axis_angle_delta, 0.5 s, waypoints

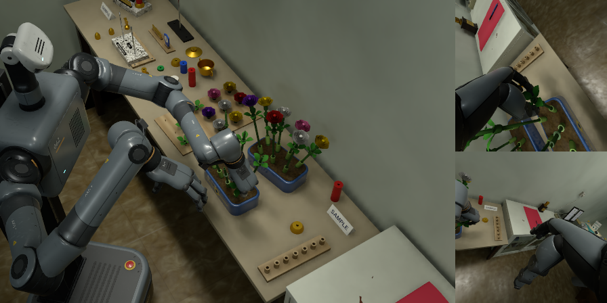R 500 -176 1260, 0 0 -100, 100 0 0, 96, tips 17 -13 122, 29 106 123, 6 107 125, -18 107 121. L 610 104 953, -12 43 -90, -76 55 36, 10, tips 16 -27 123, 25 -63 124, 6 -45 63, -14 -42 57. Base. Camera 758 -931 2333, -12 64 -76, 98 19 1

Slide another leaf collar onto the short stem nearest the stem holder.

right position: 0.0 0.0 0.1
left position: -0.1 0.6 -1.2; gripper: 0.0; thumb: 0.2 -1.0 -0.2; index: -0.1 0.9 -0.3; middle: 0.0 0.0 0.0; ring: 0.0 0.0 0.0
base: 0.0 0.0 0.0
